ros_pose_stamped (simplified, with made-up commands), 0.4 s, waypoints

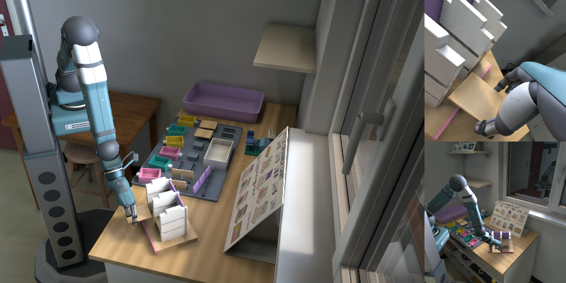R 156 -456 67, 8 1 -100, 6 -100 -1, 42, tips 15 8 125, 15 85 125, 6 45 63. Base. Camera 49 -1319 948, 34 75 -56, 92 -38 5
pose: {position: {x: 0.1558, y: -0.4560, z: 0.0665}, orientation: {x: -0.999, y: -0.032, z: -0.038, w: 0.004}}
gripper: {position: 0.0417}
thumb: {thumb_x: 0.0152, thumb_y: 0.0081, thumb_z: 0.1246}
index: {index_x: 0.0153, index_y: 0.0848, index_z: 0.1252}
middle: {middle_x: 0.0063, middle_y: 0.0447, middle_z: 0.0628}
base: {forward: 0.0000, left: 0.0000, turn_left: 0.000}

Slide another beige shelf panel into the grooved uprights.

pose: {position: {x: 0.1627, y: -0.4541, z: 0.0664}, orientation: {x: -0.999, y: -0.032, z: -0.041, w: 0.001}}
gripper: {position: 0.0263}
thumb: {thumb_x: 0.0152, thumb_y: 0.0201, thumb_z: 0.1235}
index: {index_x: 0.0160, index_y: 0.0736, index_z: 0.1246}
base: {forward: -0.0001, left: 0.0000, turn_left: 0.000}
